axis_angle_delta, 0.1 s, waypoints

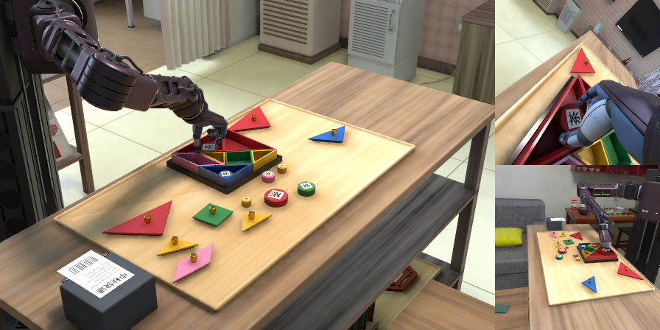R 392 -145 36, 0 0 -100, 67 74 0, 35, tips 13 6 105, 13 69 105, 6 37 56, -8 35 50, -18 34 45. Base. Camera 459 -1608 838, 1 86 -51, 100 -2 -1

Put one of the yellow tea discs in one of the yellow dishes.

position: 0.0 0.0 0.9; rotation: 0.53 -0.37 -0.76 0.4; gripper: 3.5; thumb: 0.0 0.0 0.0; index: 0.0 0.3 0.0; middle: 0.0 -0.1 0.4; ring: 0.0 -0.1 0.2; little: 0.0 0.0 0.1
base: 0.0 0.0 0.0
